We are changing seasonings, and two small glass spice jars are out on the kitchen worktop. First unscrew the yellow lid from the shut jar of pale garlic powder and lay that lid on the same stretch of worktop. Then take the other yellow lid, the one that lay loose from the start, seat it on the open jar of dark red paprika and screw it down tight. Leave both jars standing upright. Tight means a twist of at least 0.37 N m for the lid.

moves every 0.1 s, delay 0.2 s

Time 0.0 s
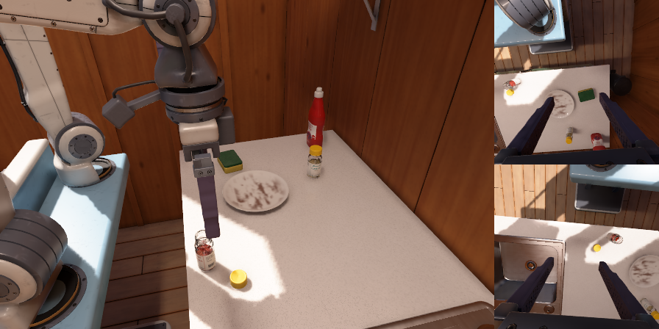C533 R484575332500600500479500598080e410507328 L443555460500600500479500598080e388507414

hold
L503502501501501499500
L507504502503501498500
L515510503506503496500
L523516505510505494500
L533524506514507491500
L541529508518509490500
L547533509520510489500
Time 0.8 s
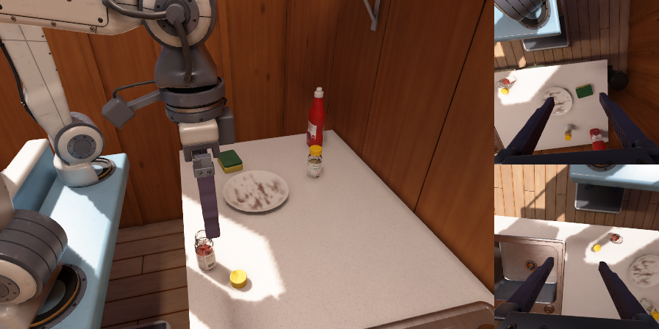C533 R484575332500600500479500598080e410507328 L447558461504600506482495598080e387507414

R501500501500501500500 L550535510521510488500
R504501506500505500500 L551536509520511487500
R510503513500510500500 L551537508518512487500
R518505524500518500500 L551538507515512487500
R525507535500526500500 L551538506513513487500
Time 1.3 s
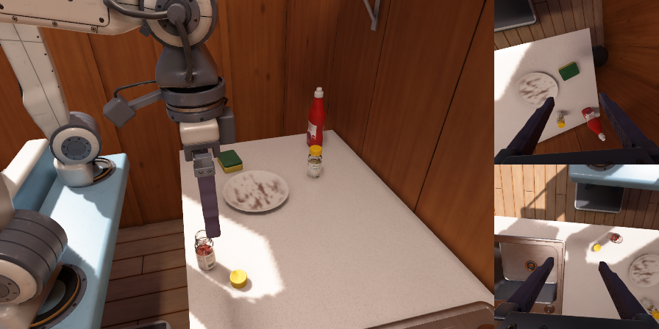C533 R484575332500600500481500598080e411507328 L467572465521592532493469595080e386507415

R531509544500532500500 L551539505509513486500
R535511550500537500500 L551539504506513486500
R538511553501539500500 L550540502501513486500
R539511554501540499500 L549541502497514487500
R533510546501534499500 L541536501495512489500
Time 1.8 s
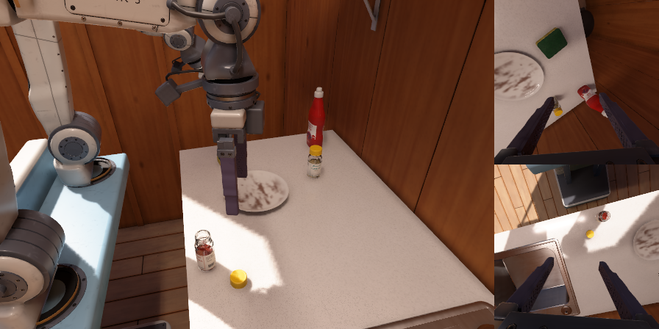C533 R493577345500600499513501599080e424508331 L487586467542580542502453588080e397507420

R523507533500525499500 L529526501495509492500
R515504522500517500500 L519516501496505494500
R511503516501513500500 L514512500496504495500
R511503515501511500500 L513512501496504497500
R511504515501511500500 L513512500496504497500
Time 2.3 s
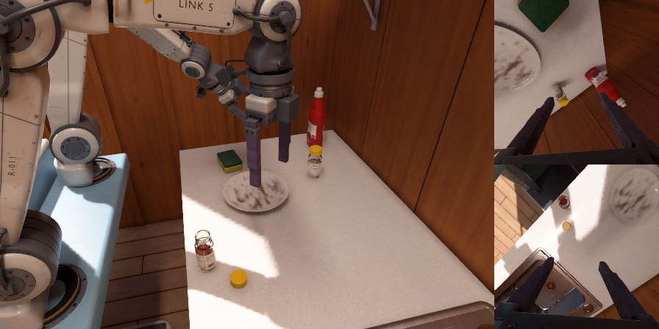C533 R507581365500600499561501580080e439512339 L505602468562573529509456589080e413510427

R511503516500511499500 L513511500495504497500
R517506524500517500500 L520517500492506496500
R526509535500526500496 L530527499487510494500
R533516545500534500500 L538535499483513492500
R536525550500537500491 L540538498480515492500
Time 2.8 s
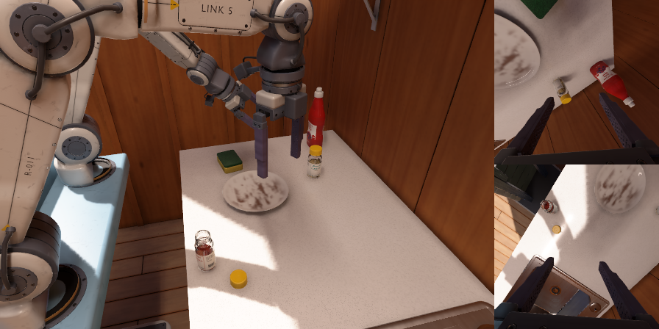C533 R512583373500600500574500567080e445516343 L511607468567571521513462591080e420513431

R535534549500536499500 L538536497480516493500
R534543547500535499491 L536535497480517494500
R530547542500531499500 L532533497482516495500
R526545537501528499500 L528528498485515496500
R521537529501522499500 L521522498488513497500
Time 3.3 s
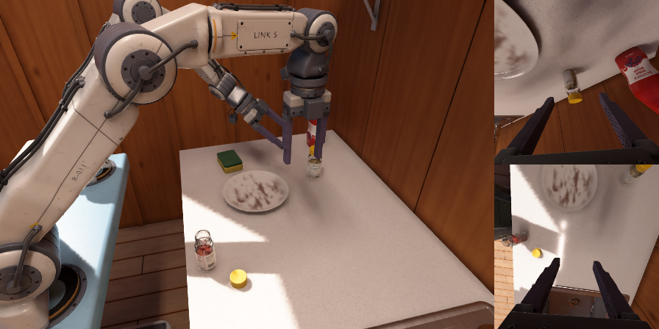C533 R527594393500600499598500522058e463532357 L528623467575565486530485594080e438528448

R515526520501516499500 L514516499492510498500
R509516512500509500500 L507510499495506499500
L503504499
R502502502
hold
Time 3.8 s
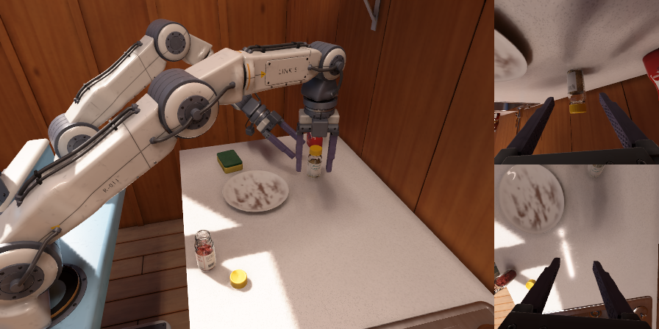C533 R535609404500600500600500491058e473549366 L536632466573558463546499589080e448544459

hold
R500500500 L501501500
R500500500501503499500 L505504498
R500500500501506499500 L510509494501500500488
R500499500501510500500 L519516489
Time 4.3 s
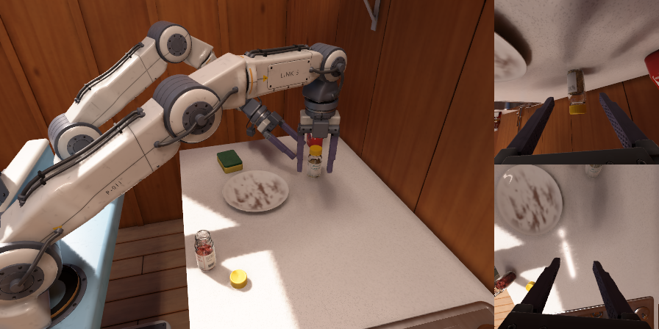C533 R536610405500600500599500489058e474551367 L537633466572557461547500588080e448545460

R500500500500512500500 L526521485500500500486
R500500500500510500500 L529524484500500500500
R500500500500507500500 L527522485
L520516489
L514511493
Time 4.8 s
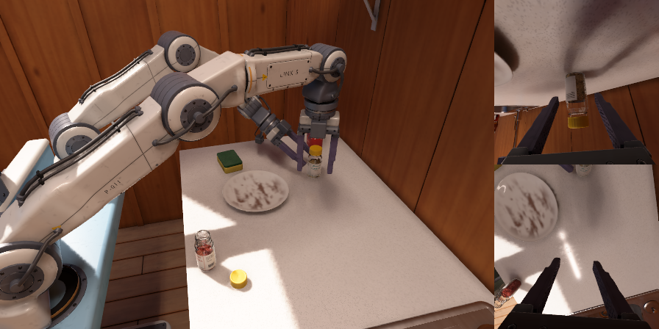C533 R536610405500600500597500476058e473550366 L545640462572557461547500588063e454552458

L507505497
L503502498
hold
hold
hold
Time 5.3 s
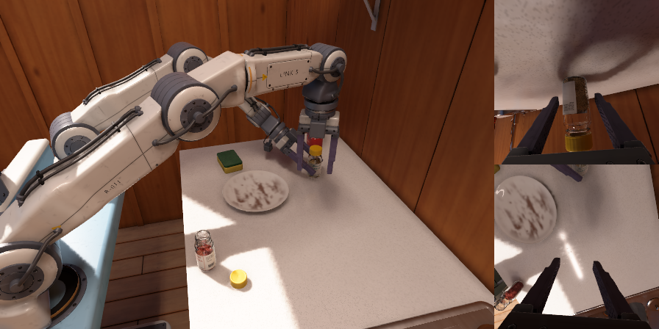C533 R536610405500600501596500474058e473550366 L551644459572557462547500588063e458557457

L499500500500500500462
hold
hold
L500499500
R500501500 L500498499
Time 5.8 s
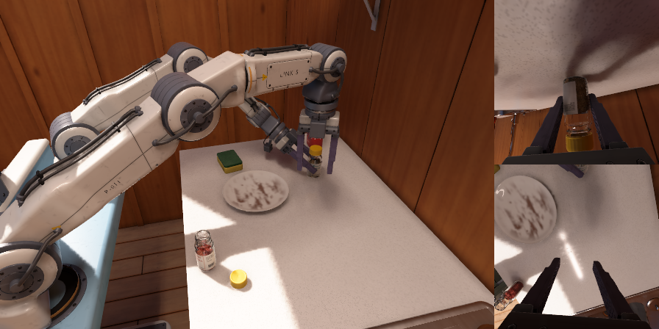C533 R536610405500600501596500474058e473550366 L551645459572557462547500588042e458557456

R500502500 L499496497
R500504500 L498494488
R501505500 L495492477
R501507501 L492493463
R502509501 L489495452
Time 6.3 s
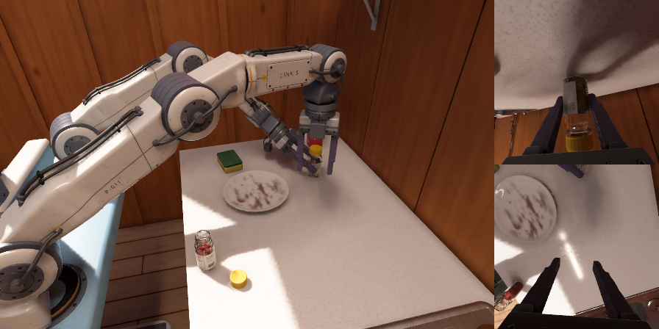C533 R536610405500600500596500474058e473550366 L550644458572558462547500588042e458556456

R502509501 L487498443
R502510501 L487499439
R502509501 L486500438
R501510501 L486500438
R501509501 L486500440
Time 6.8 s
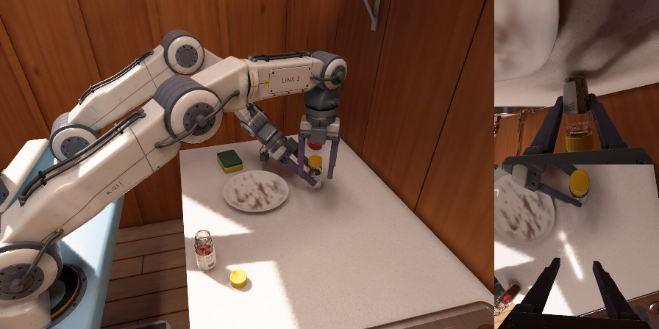C533 R536614406500600500596500474058e474552367 L546642437572557462547500588042e458547445

R501509501 L487499442
R502507501 L489499450
R501506501 L491500461
R501503501 L494500476
L497500488
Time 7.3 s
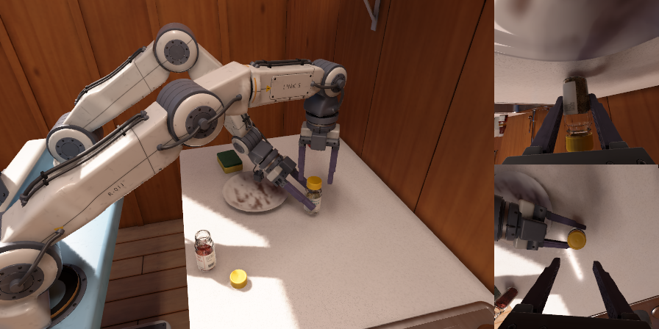C533 R537618406500600500596500474058e475553367 L541642412572558462547500588042e459542430

hold
L500499499
hold
hold
R499505500
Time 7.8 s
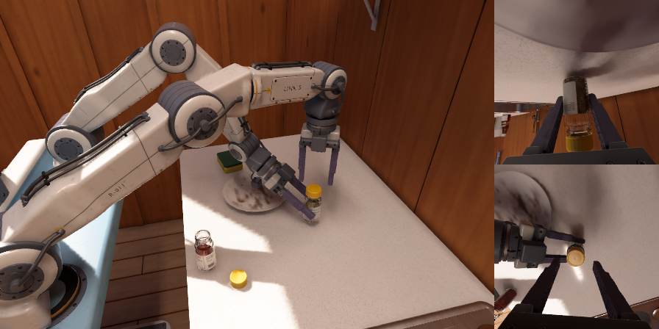C533 R537619407500600500596500474058e475554367 L540642405572558462547500588042e459541426

R499510501
R499518501
R499522501499500500500
R499521500
R499515500
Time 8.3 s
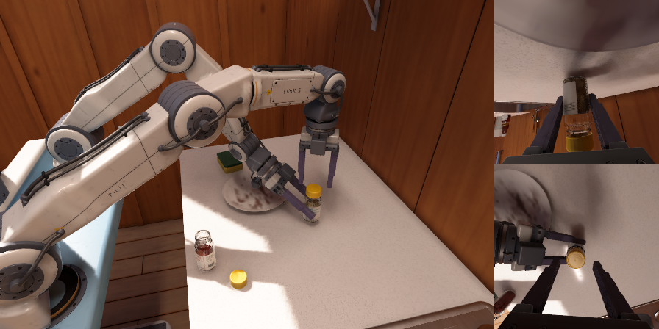C533 R537622407500600501596500474058e475554367 L540642406572558462547500588042e459541426

R499508500
hold
hold
hold
R500499500500500500467
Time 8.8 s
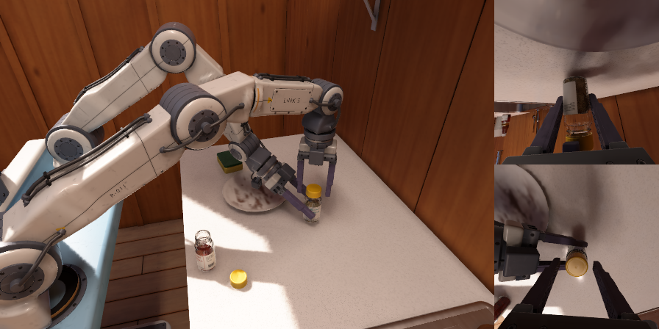C533 R537628407500600500596500474058e475555368 L540642406572558462547500588042e459541426

hold
hold
hold
R500500500500498500500
R500500500500489500500
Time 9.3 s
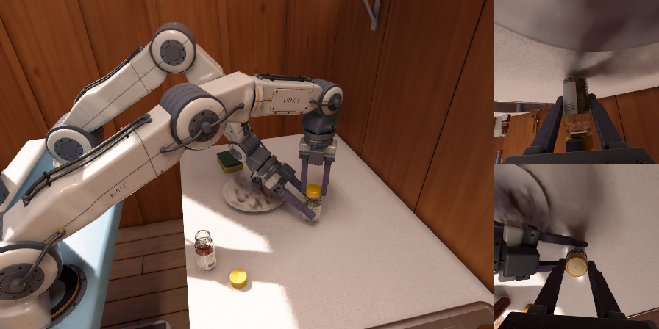C533 R537628407500600500596500474038e475555368 L540642406572558462547500588042e459541426

R500500500500477500500
R500500500500459500500
R500499500500445500500 L499499499500503500500
R500500500500437500500 L499499499500504500500
R500500500500435500500
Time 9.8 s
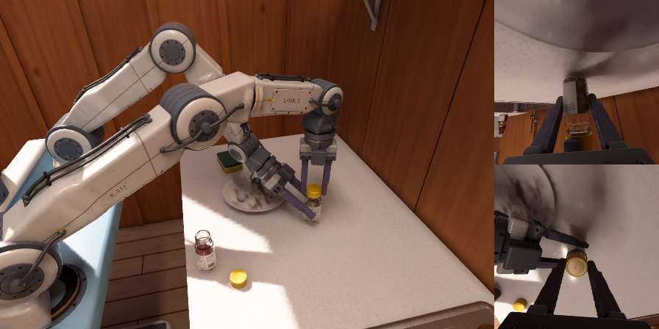C533 R537628407500600500600500494038e475555368 L540642406573558463545500589042e459541425

R500500500500435501500
R500500500500436501500
R500500500500436500500
R500500500500436500500 L500499500
R499500500500436500500
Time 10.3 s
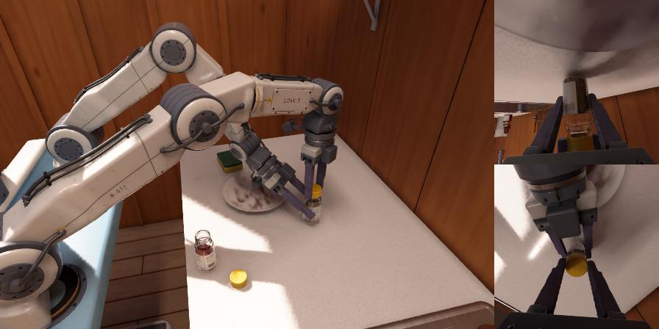C533 R537628407500600500570500572038e475555368 L539642406572558461548500588042e459541426

R499501500500436500500
R499501500500436500500
R500500500500435500500
R500500499499435501500
R500500499499436500500
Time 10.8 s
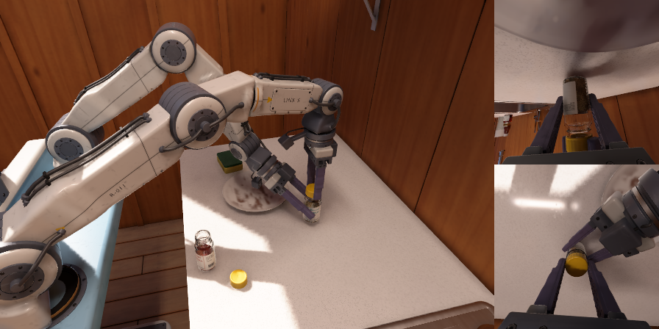C533 R537628407501600500473500596038e475554368 L539642406572558461548500588042e459541426

R500501499499436500500
R500501499500436500500
R500501500500436500500
R500501499500436500500
R500501499499436500500
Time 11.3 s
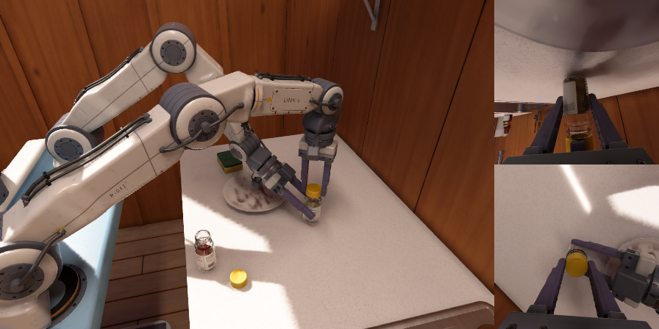C533 R537628407500600500406500533038e475555368 L540642405572558461548500588042e459541426

R500501499499435500500
R500501499499436500500
R500501500500436500500
R500501500500436500500
R500501500500437500500
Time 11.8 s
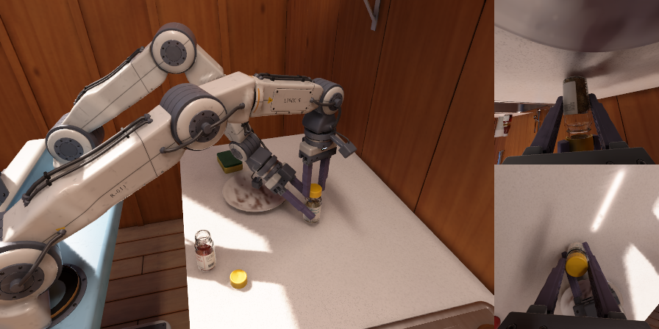C533 R537628407500600500419500441038e475555368 L540642405571558461548500588042e459541426

R500501499500443500500
R500501499500452500500
R500499500500467500500
R500497500500480499500
R500491500500489499500
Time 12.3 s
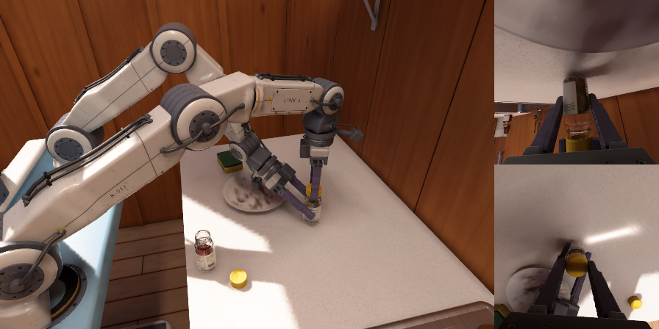C533 R537628407500600500494500400038e475555368 L540642406572558461548500588042e459541426

R500485500500492500500
R500483500500494500500
R500485500 L500500500500499500500
R500491500
R500495500
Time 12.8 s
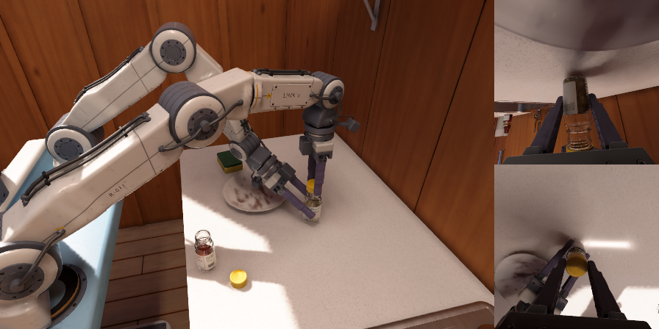C533 R537624407500600500515500401038e475554368 L540642406572558461548500588042e459541426

hold
hold
R495499495 L501500506
R488498490 L503500514
R477497480 L506499529
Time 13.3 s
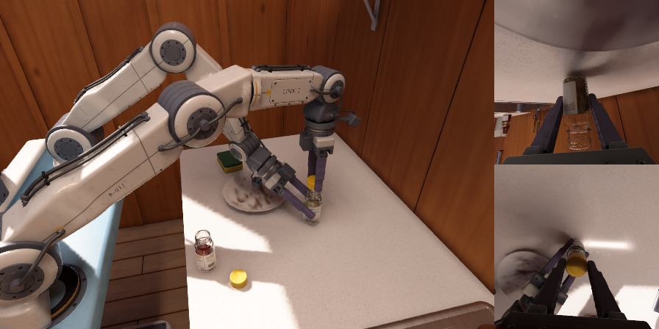C533 R537621407500600500517500401038e475554368 L540642406572558461548500588042e459541426

R467499472 L508499541
R460508466 L511499551
R458518464 L512499555
R458529465 L512499558500499500500
R460536465 L512500559
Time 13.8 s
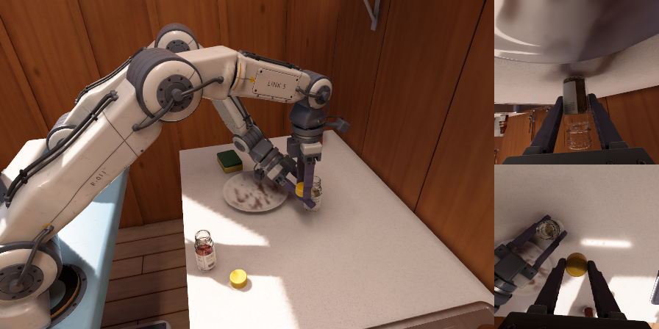C533 R527621398501600500516500401038e466537361 L542642418572558461548500588042e459543434

R461539466 L512499559
R462540467 L512500558
R463540468 L512500555
R465538471 L511501550
R472534476 L508504538
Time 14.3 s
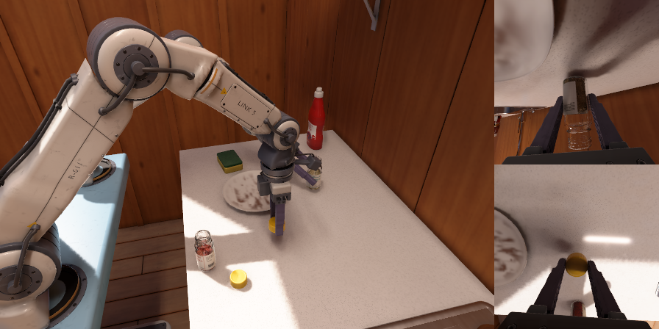C533 R510636383501600500516500401038e459527355 L547642443572558461547500588042e458549448

R480527483 L505506525
R489519491 L502506512
R496512496 L501504505
R499506499 L500502501
R500503500500500500520 L500501500500500500524
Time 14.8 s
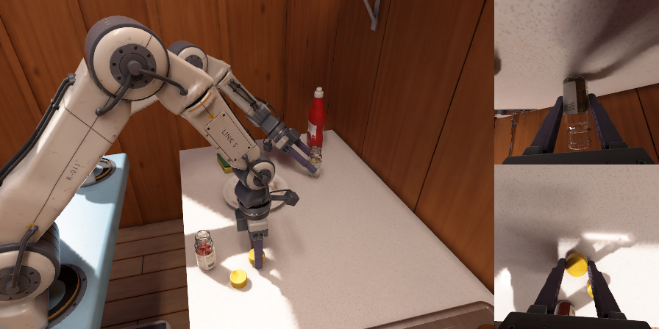C533 R499650374500600500516500401038e460527353 L551644459572558462547500588042e458557456

hold
hold
hold
R500499500 L500500500500500500503
R499494499 L496497502
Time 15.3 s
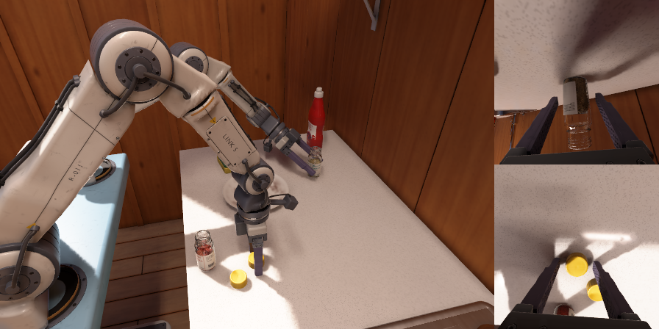C533 R499652374500600500517500401058e461528354 L551645459572558462547500588066e458557457

R498489498500500500504 L491493504500500500511
R493482492 L481484509
R487478484500500500508 L472477512500501500500
R480479475 L464469509500503500500
R476483470 L460465499500506500500
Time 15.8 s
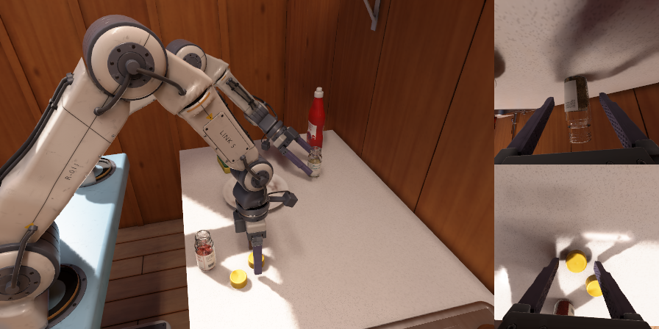C533 R498649373500600500517500401062e459526352 L548643460572558462547500588080e457555457

R479489474 L460463483500510500500
R485493482 L461463470500513500500
R492497491 L461466461500516500500
L460472455500516500500
L458481451499516501500
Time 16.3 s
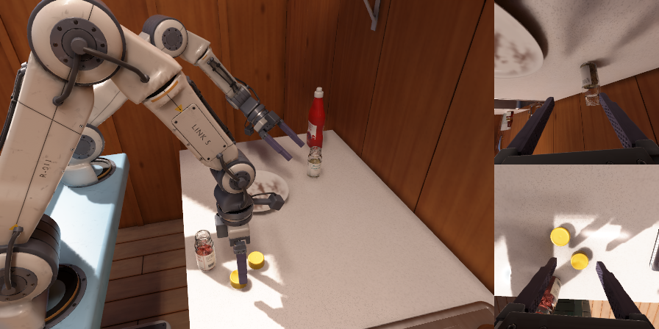C533 R490642362501600500517500401070e450519345 L532628458569557455555499583080e446539456

L456490449499515501500
L455496449500515501500
L454500448500515500500
L454500448500515500500
L454501448499514500500
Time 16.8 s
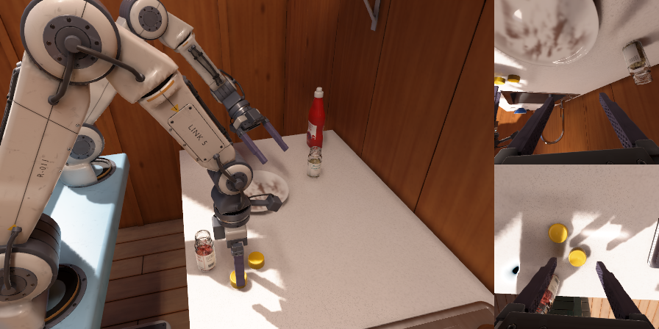C533 R489642361500600500517500401070e450518344 L514620437557558441572500569080e438527449

L454500448500514500500
L454501449500514500500
L454503450500515500500
L455507451499515500500
L457515452497515500500
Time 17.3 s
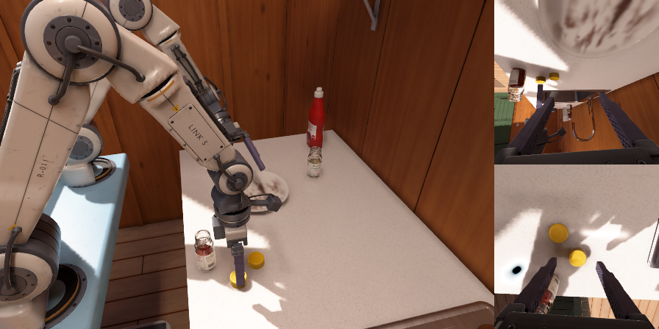C533 R489642361500600500517500401070e450518344 L494620415544558431585499553080e433521440

L459523455496516499500
L461530458495516499500
L465531463495515499500
L472526471495512499500
L481519480497508499500
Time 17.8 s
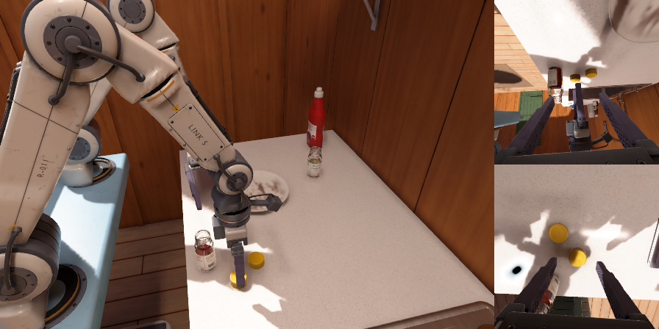C533 R489642361500600500517500401070e450518344 L476627394527554421595499532080e438523437

L489511489498504500500
hold
hold
hold
R500503499 L501501496
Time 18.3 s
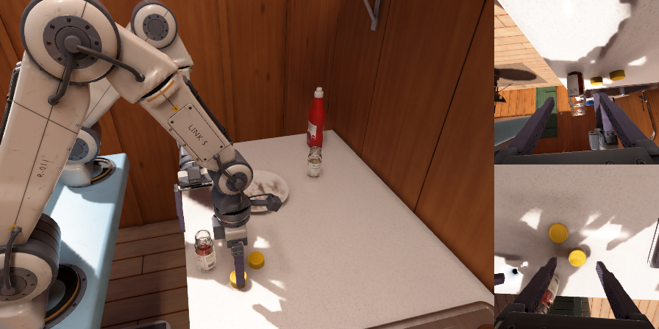C533 R489642361500600500517500401070e450518344 L468635385518550415598500521080e447530437

R500508499500500500488 L502504491500500500492
R500514498 L503508482
R500519498 L504512476500501500494
R500520499 L505515471
R500519499500500501500 L506516469500500499496
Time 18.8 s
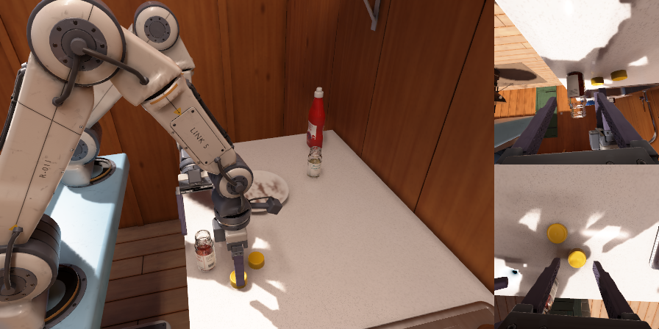C533 R489643361500600500517500401058e452519345 L468636384518550415598500521072e449532435

R500513500 L505515472
R500508500 L504512477
R500504500 L503509484500500500500
L502506490
L502503495
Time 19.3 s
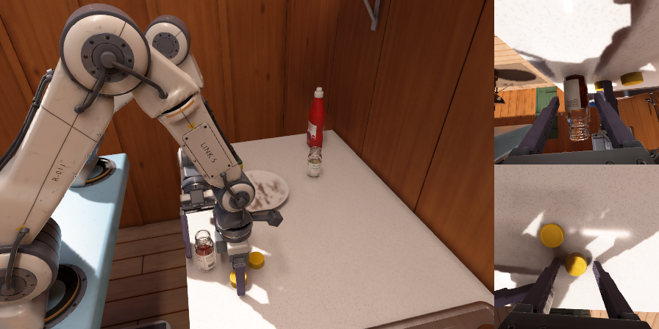C533 R489651361499600500516500401058e457523347 L471643371518550415598500520062e457538424

hold
L500500499
hold
R500500500500500500467 L499500500500500500463
hold
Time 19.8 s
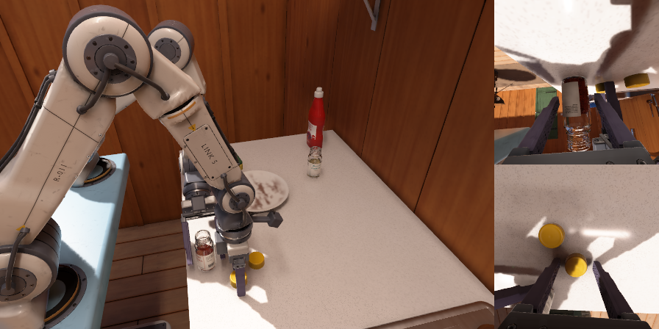C533 R489652361499600500517500401058e457523347 L471644368518550415598500520062e458539422

hold
hold
R499497500
R499493500
R498483501
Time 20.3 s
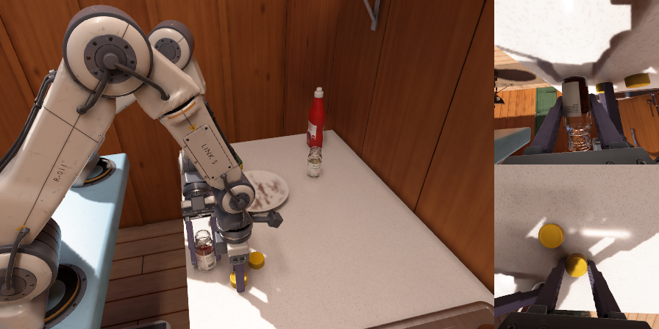C533 R489652361499600500517500401038e457523347 L471644368518550415598500520042e458539422

R496472503
R493459505
R490448506
R486445508
R480449511
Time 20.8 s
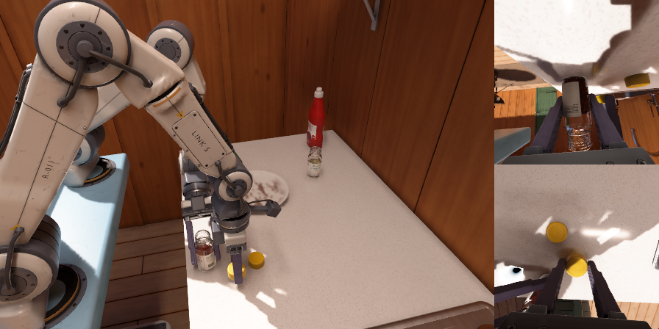C533 R489645361500600500517500401038e451519345 L471644368518550415598500520042e458539422

R473462516
R466477520
R466489520
R471497517
R481500511
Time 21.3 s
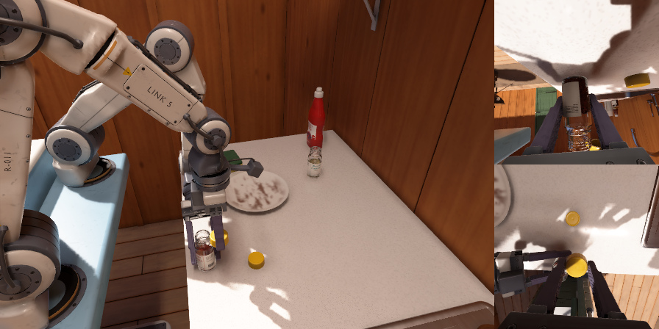C533 R479624367500600500517500401038e432510340 L471644368518550415598500520042e458539422

R490501506
hold
hold
hold
R500501501
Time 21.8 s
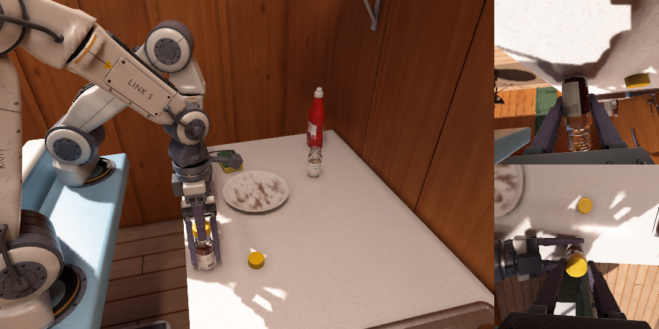C533 R471623372499600500517500401038e428509340 L471644368518550415598500520042e458539422

R500503502499500499500
R500507503
R500510503
R500513502
R500513501
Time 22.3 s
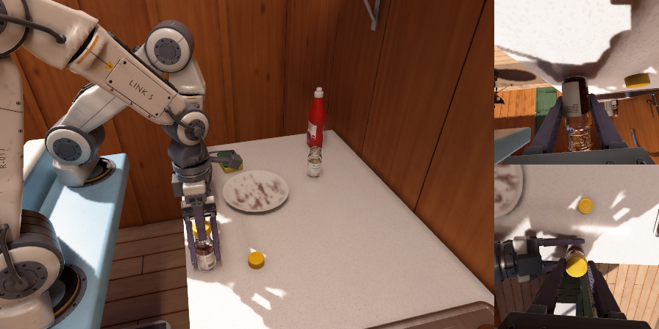C533 R471624372500600500516500401038e428510340 L471644368518550415598500520042e458539422

R500512500
R500509500
R500505500
hold
hold
